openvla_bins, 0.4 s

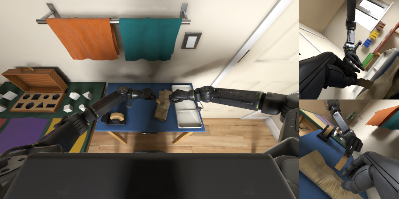R 144 10 644, -39 39 83, -88 -42 -22, 9, tips 13 26 104, 20 46 106, 5 49 106, -8 34 55, -18 33 50. L 35 -5 641, 76 26 60, -65 26 71, 0, tips 14 -32 106, 21 -40 105, 6 -38 106, -8 -36 47, -18 -35 43. Base. Head 0 58. Camera 1437, 0 -53 -85

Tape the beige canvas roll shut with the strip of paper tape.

124 138 128 128 126 130 0 128 133 128 128 127 128 128 124 127 128 128 128 128 128 128 140 136 129 128 128 128 0 128 128 128 128 128 128 128 128 128 128 128 128 128 128 128 128 128 128 128 128
